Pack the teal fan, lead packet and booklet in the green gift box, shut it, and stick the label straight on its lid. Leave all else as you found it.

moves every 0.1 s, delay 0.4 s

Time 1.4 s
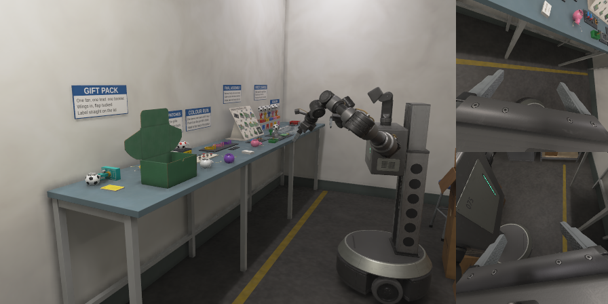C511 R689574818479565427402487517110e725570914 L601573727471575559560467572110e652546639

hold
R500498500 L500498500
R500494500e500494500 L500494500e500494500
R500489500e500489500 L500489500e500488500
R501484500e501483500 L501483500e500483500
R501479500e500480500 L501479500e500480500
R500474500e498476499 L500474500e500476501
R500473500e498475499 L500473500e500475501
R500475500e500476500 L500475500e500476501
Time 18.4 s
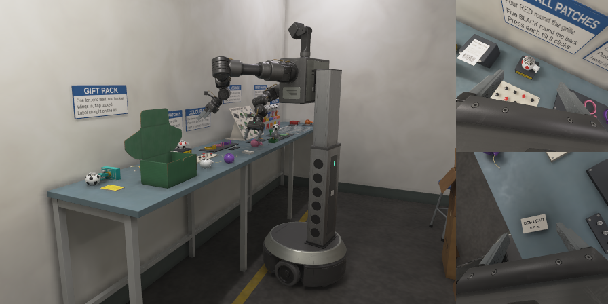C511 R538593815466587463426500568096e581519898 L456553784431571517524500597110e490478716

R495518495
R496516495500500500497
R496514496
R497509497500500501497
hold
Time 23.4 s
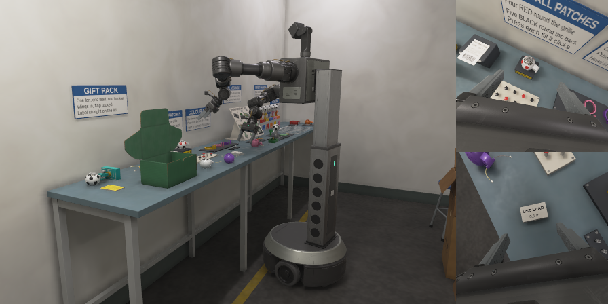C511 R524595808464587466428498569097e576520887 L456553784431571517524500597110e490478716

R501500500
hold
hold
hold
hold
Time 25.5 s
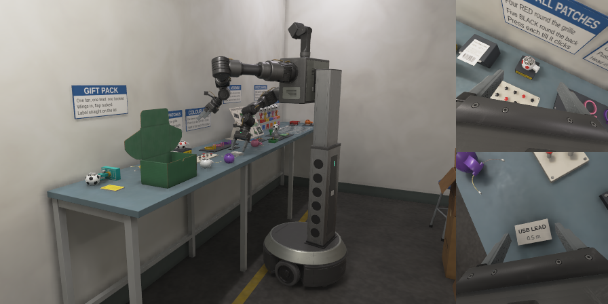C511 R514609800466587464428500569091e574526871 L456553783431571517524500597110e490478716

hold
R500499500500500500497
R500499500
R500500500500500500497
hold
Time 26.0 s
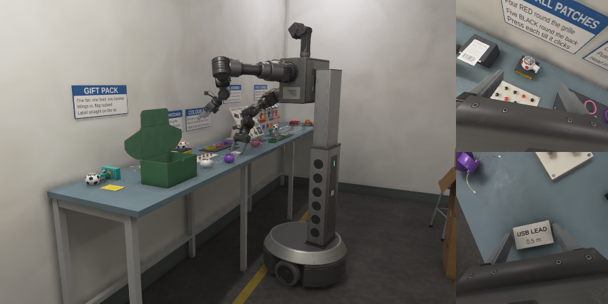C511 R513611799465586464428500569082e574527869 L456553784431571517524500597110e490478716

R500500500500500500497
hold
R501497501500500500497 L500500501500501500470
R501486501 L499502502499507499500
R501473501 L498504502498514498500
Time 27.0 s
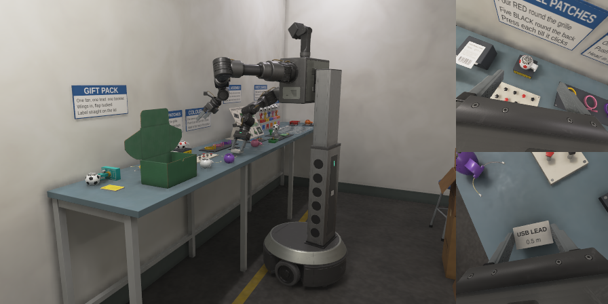C511 R513605800465586464428500569074e573524871 L455554785434572522533502594110e493480710

R532463523501516506500 L498503503498519498500
R532467527501516504500 L498504502498518498500
R532470530501515503500e493473507 L498504502498518498500
R531473535500516503500e485450501 L498504502497518497500
R530476539500516502500e482432493 L499504502497518497500
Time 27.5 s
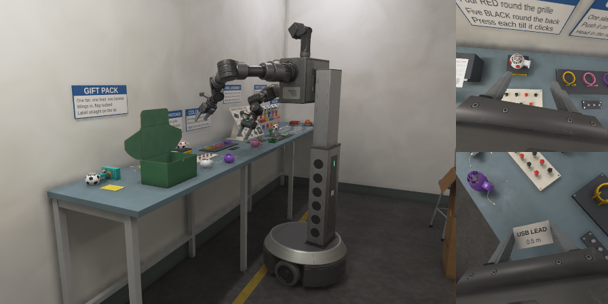C511 R523585805452583473443493582074e574518884 L454556786448576538563504578080e499483700

R528480543500516500500e485428489 L499504502498518498500
R525482546500516498500e491428489 L499503502498518498500
R521487551499517497500e500433498 L499504501497518497500
R514491554497517496500e509450517 L499504502497517497500
R505496556495516495500e521477547 L499504502497517498500
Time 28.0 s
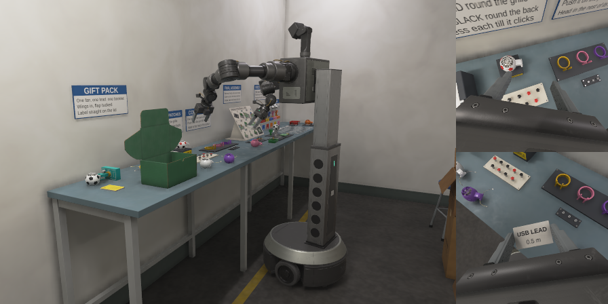C511 R540569822440579488469491594074e570498888 L453558787467580549585503552080e500483699

R499500553494515494500 L499503503497516498500
R497501534495509496500 L499501503498510499500
R499500512
hold
R500499496501500500500
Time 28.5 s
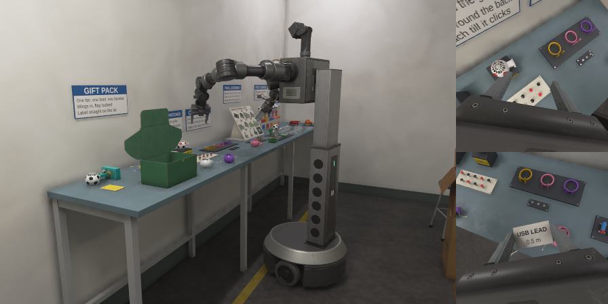C511 R549562848442582501497496600074e572471896 L452560788488584553598501521080e497482704

hold
hold
R500501503 L500501503
R500500502 L500501502
R500500500
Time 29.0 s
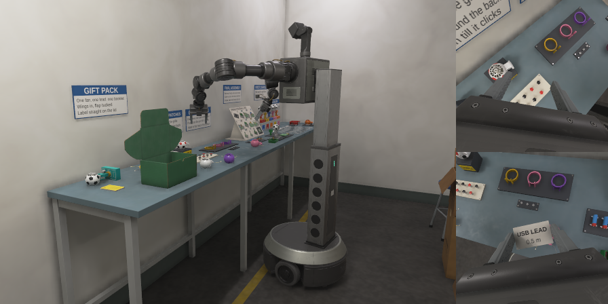C511 R549562856445584502505501600074e578472907 L452560788493585553599500513080e495481706

hold
R500500500
hold
B500500501
B500500505
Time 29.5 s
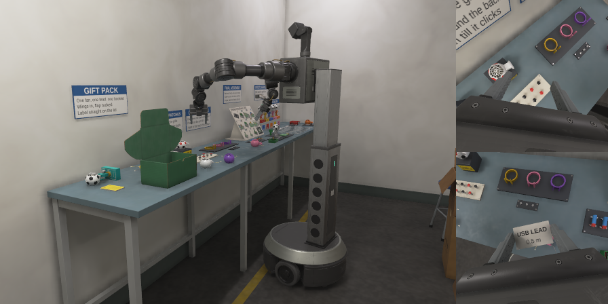C511 R549563857445584502505501600074e578472907 L452561789493585553599500513080e495481707

L500500500 B500500511
B500500518
B500500524
L500500499 B500500530
R500500499 B500500535
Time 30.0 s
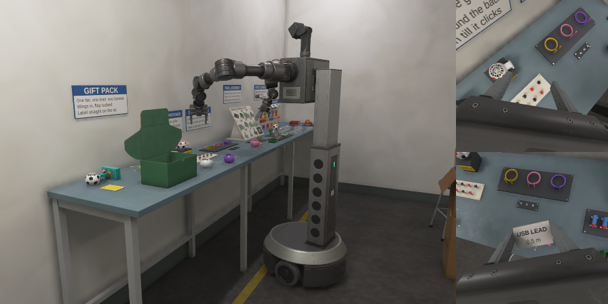C511 R548563857445584502505501600074e578472907 L452561788493585553599500513080e496481706

L501499499 B500500540
B500500545
B500500550
R500499499 L500500499 B500500555
B500500560
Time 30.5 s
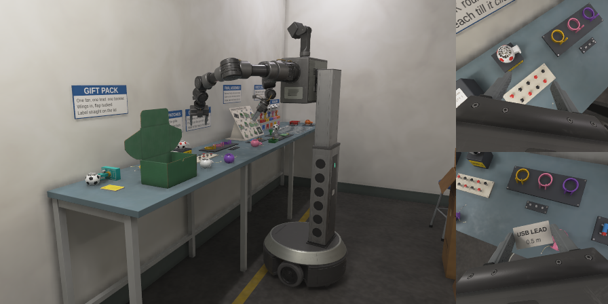C511 R543563848445584497495501600074e567472901 L453561770488585552597500523080e505481693

L501500499 B500500564
B500500568
B500500571
B500500575
B500500577
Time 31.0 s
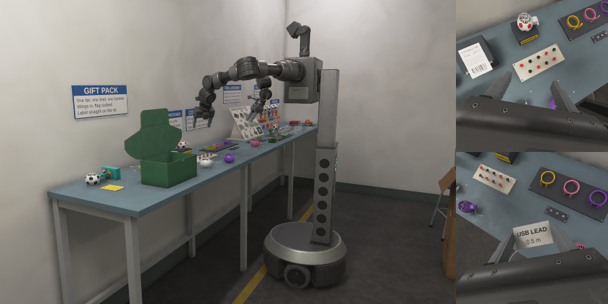C511 R534563830447584486476501597074e548472887 L461561736478585548591500541080e527481671

B500500579
B500500581
B500500583
R500500500 L501499500 B500500586
B500500587
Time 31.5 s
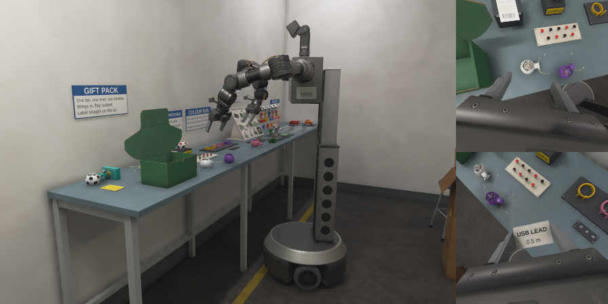C511 R528563802453584473450501587074e526472861 L483561692466585541577500564080e564481647

B500500586
B500500586
B500500586
B500500586
B500500584
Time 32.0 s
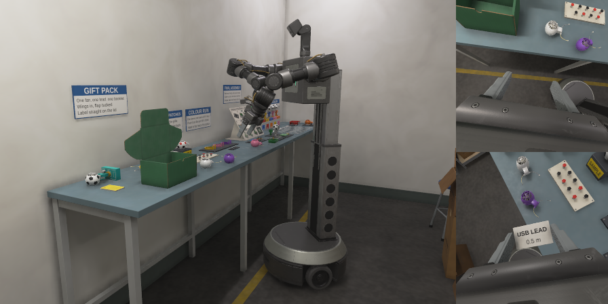C511 R530563769464584459426501567074e510472825 L523561651455585528553500585080e614481633

B500500583
B500500580
B500500579
B500500575
B500500571
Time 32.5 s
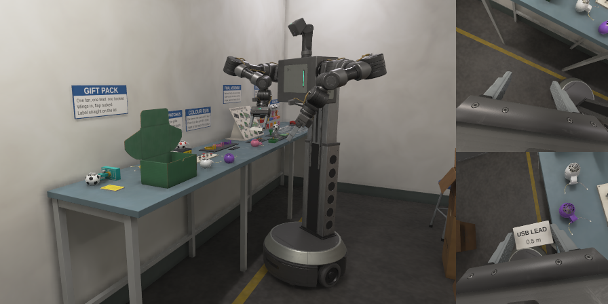C511 R544563738479584450408501540074e507472785 L574561624448585512523500597080e666481636

B500500569
L499500500 B500500565
B500500560
B500500556
R499500501 L499499501 B500500551
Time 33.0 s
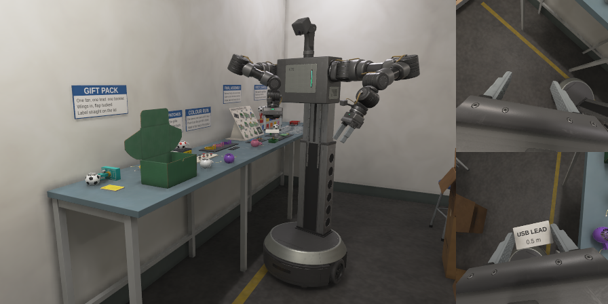C511 R563563716494584446401500512074e515472749 L625561615447585497495500600080e709481652

B500500546
B500500541
L499500500 B500500536
L499500500 B500500530
B500500525
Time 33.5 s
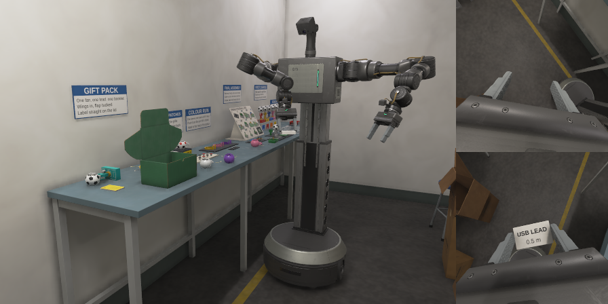C511 R582563703506584446401500490074e528472725 L665561618449585485473500596080e739481673

R499500501 B500500519
L498499500 B500500512
B500500506
R498499500
L499500500
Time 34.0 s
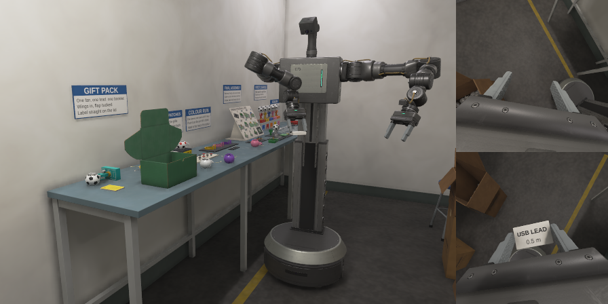C511 R595563697513584447403500477074e537472712 L687561623451585479460500592080e753481688

hold
hold
hold
B501500500
B504500500
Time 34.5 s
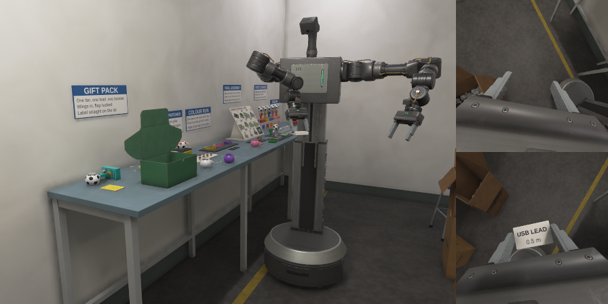C511 R596563696514584447403500475074e539472710 L691561625452585477458500591080e756481691

B509500500
B514500500
B518500500
B523500500
B527500499
B532500499
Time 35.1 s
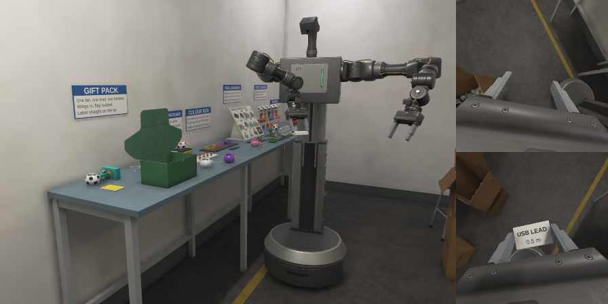C511 R596562695514584447403500475074e538472708 L690561624452585477458501591080e755481689

B536500499
B540500500
B544500499
B548500499
B551500499
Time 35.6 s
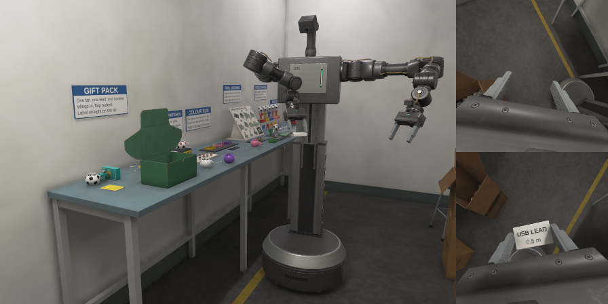C511 R591562683514584447403500475074e534472696 L685561611452585477458501591080e750481677

B555500499
B557500499
B561500499
B563500499
B566500499
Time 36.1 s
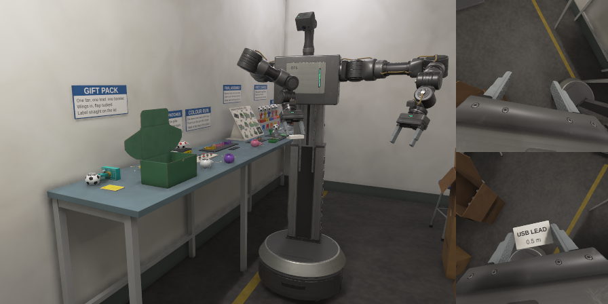C511 R582563660514584447403500475074e525472674 L676561588452585478459501591080e741481653

B568500499
B571500499
B572500499
B573500499
B574500499
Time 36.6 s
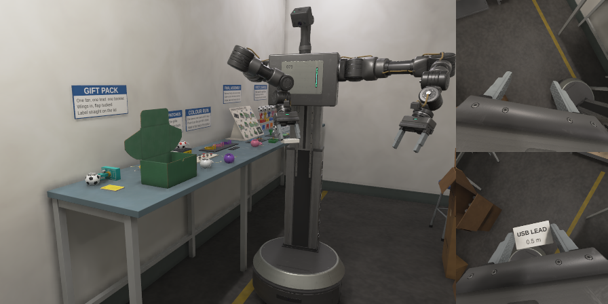C511 R570563629514584447403500476074e513472643 L664561557452585478459500591080e729481622

B575500499
B575500498
B576500498
B577500499
B575500499
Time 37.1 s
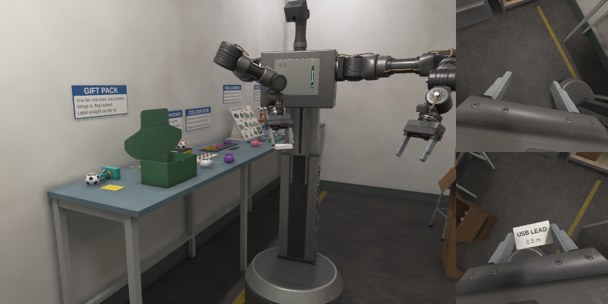C511 R555563593514584447403500476074e498472607 L649561520452585478459500591080e715481585

B575500499
B575500498
B573500499
B571500499
B570500499
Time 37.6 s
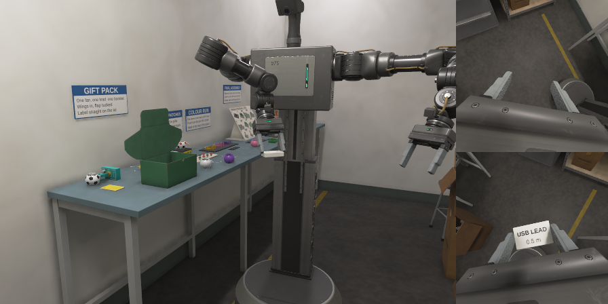C511 R540563555513584447403501476074e483472569 L633561481452585478460500591080e699481546

B567500498
B565500499
B563500499
B560500499
B556500499
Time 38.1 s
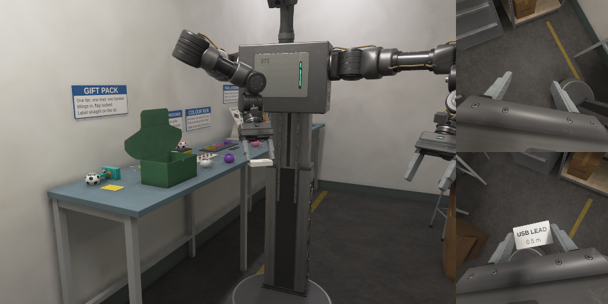C511 R525563518513584447403501477074e468472533 L618561445451585478460500592080e684481509

B553500499
B550500499
B547500499
B543500499
B538500499
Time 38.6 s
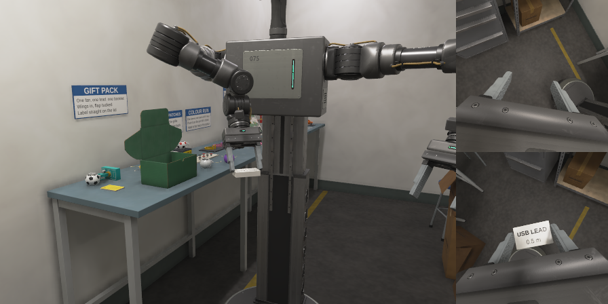C511 R512563487513584447403501477074e455472502 L605561413451585479460500592080e672481478

B535500500
B530500500
B526500500
B522500499
B517500500
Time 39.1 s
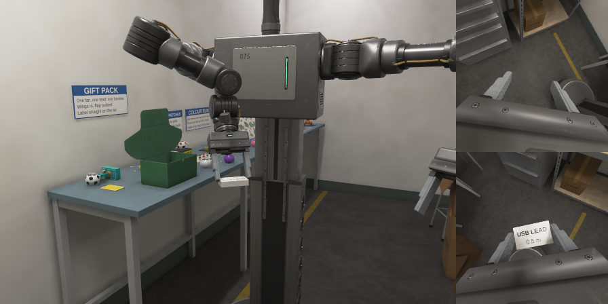C511 R503563464513584447403501478074e446472480 L595561390451585479461500592080e662481455

B512500500
B507500500
hold
B501500498
B501500493
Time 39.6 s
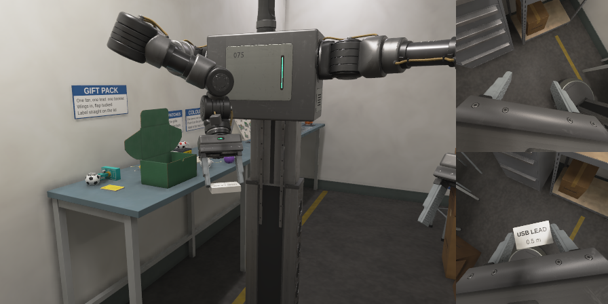C511 R498563452513584447403501478074e441472468 L590561378451585479461500592080e657481442

B502500487
B502500481
B503500475
L498499500 B504500470
B505500465
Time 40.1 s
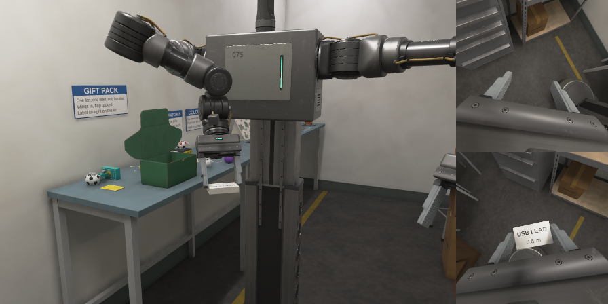C511 R496562451512584447402500479074e439472466 L588561376451585479462500592080e655481439

R499500501 B505500460
L499500500 B506499455
B507499450
R498500500 L498500500 B507499447
B508499442
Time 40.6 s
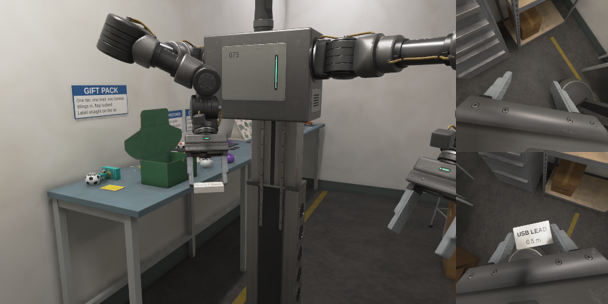C511 R486563454507584446401500488074e431472475 L570561370449585484471500596080e643481426

B508499438
B509499434
B509499431
B510499428
B510499425
